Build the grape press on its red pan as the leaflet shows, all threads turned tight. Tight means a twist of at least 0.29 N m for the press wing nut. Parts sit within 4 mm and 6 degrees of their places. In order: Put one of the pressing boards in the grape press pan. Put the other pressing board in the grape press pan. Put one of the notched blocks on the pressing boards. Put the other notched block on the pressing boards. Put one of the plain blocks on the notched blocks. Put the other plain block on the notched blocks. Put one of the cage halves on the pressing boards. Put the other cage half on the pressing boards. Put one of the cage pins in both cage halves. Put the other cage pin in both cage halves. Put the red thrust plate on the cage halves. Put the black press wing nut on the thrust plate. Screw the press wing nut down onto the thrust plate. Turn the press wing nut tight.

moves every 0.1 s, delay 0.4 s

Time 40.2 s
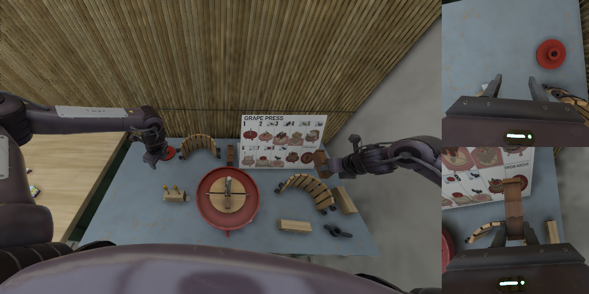C551 R607637329504592539600499492034e631561233 L424651348473596510532499595057e397544300

R451505484
R451505485500499500500e488527531
R451506486e486520539
R454506488500499500500e485513541
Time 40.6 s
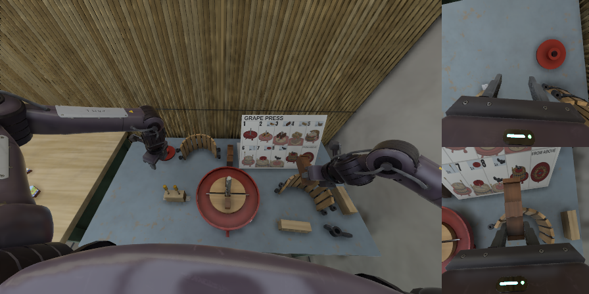C551 R586637321503592539600499494034e630566237 L424651348473596510532499595057e397544300

R456506489e484501547
R456507490e480489555
R455508490500499500500e473480561
R453508490e461477564
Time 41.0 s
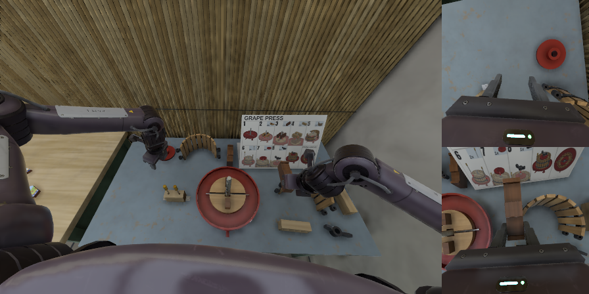C551 R562640314502592539600500495034e624578254 L424651348473596510532499595057e397544300

R452508489500499500500e451478561
R454507490e446481552
R458506492e447485540
R466505494e454485528
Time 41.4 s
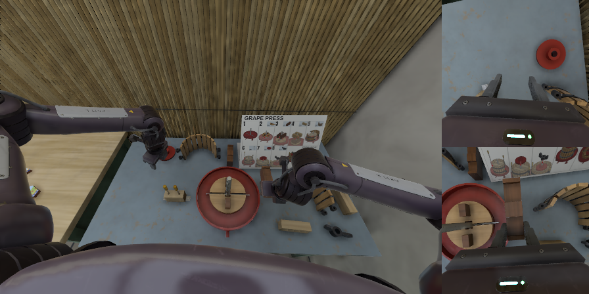C551 R545643311501592539600500497034e616573273 L424651348473596510532499595057e397544300

R475503495501499500500e466485520
R486501496e480490511
R495500497e494496504
R500499499500500501500e501499499
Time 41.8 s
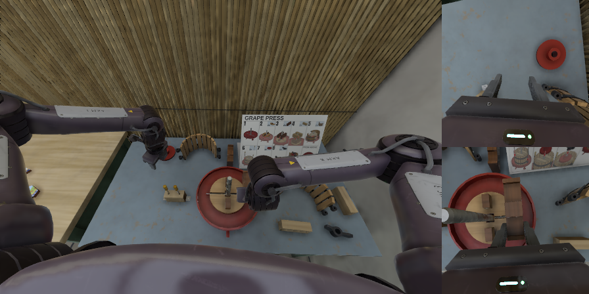C551 R524647307501592539600499498034e589563298 L425651348473596510532499595057e398544299

R501499499
hold
R498502498e496498501
R494509497501501500500e487496505
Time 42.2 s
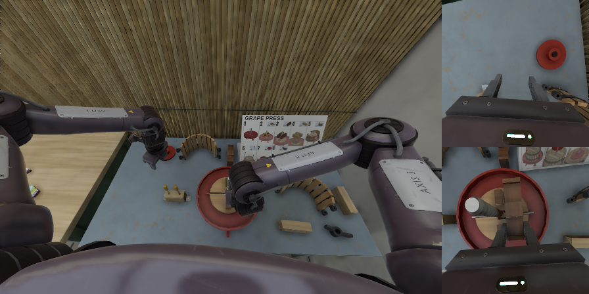C551 R518648306501592539600499498034e583561301 L425652348473596510532499595057e398544300

R493513498e484494506
R495514498e486493505
R499513499501500500500e491496503
R501510499e496500501
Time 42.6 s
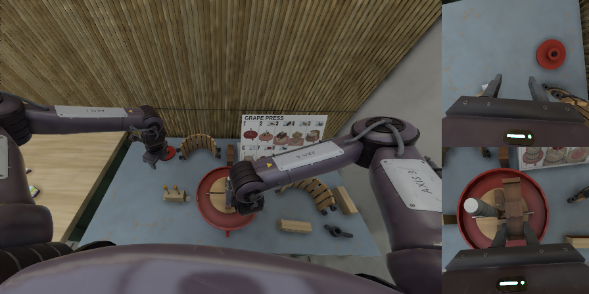C551 R518648306501592539600500498034e582560301 L424651348473596510532499595057e397544300

R501506499
hold
hold
hold
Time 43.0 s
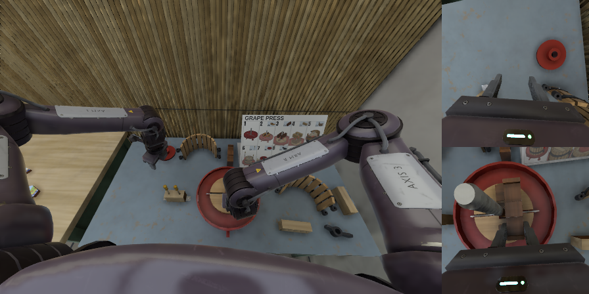C551 R516655306501592540600500497034e575558304 L425651348473596510532499595057e398544300

R500502498500500500513
hold
hold
hold
hold
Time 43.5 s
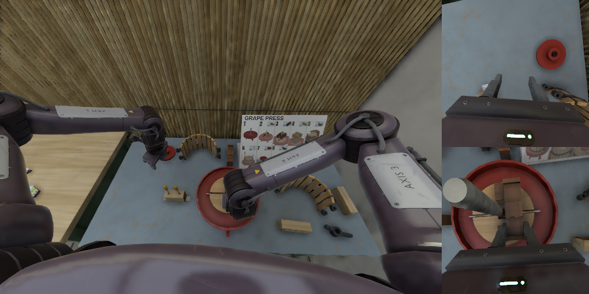C551 R515656306501592540600500497034e575558304 L424652348473596510532499595057e398544300

hold
hold
hold
R501499499
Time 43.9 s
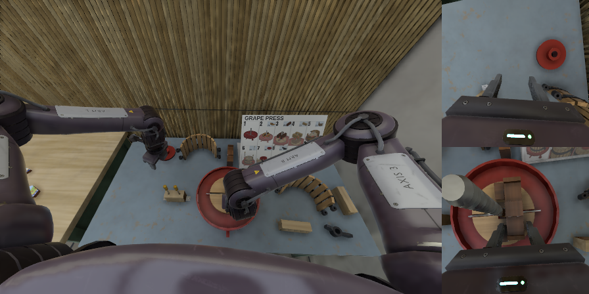C551 R515657306501592540600500497047e575559304 L425652348473596510532499595057e398544300

hold
R502499499
hold
R502500499
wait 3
